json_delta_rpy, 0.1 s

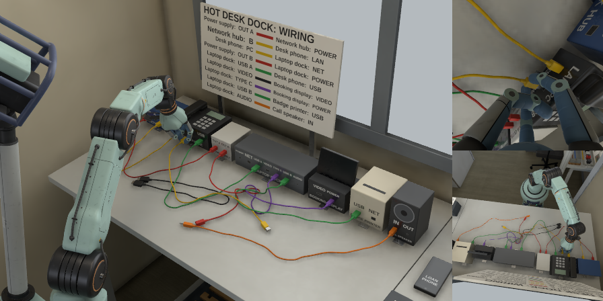R 617 254 46, 28 1 -96, 96 -3 28, 20, tips 0 29 102, 13 3 147, -12 3 147. Base. Camera -506 -1006 1179, 59 56 -58, 65 -76 -7

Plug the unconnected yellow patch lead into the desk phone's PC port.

{"arm": {"position": {"x": 1.1, "y": -0.8, "z": 0.0}, "grip": 0.04}}
